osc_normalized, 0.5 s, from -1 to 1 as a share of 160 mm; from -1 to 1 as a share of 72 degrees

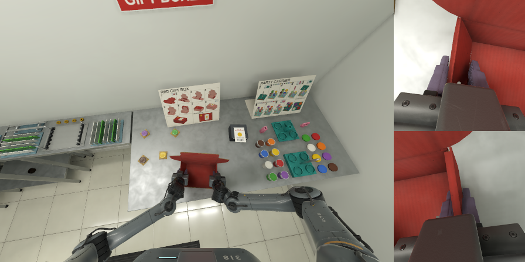R 318 -126 891, 56 -4 -83, -6 -100 0, 13. L 332 93 897, 56 -6 -82, -8 -100 2, 36. Base. Head 0 66. Camera 220 0 1807, 41 0 -91, 0 -100 0

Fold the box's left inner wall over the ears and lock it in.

[0.000, 0.000, 0.000, 0.000, 0.000, 0.000, 0.91, 0.000, 0.005, -0.004, 0.001, 0.001, -0.004, 0.97, 0.000, 0.000, 0.000, 0.000, 0.000]
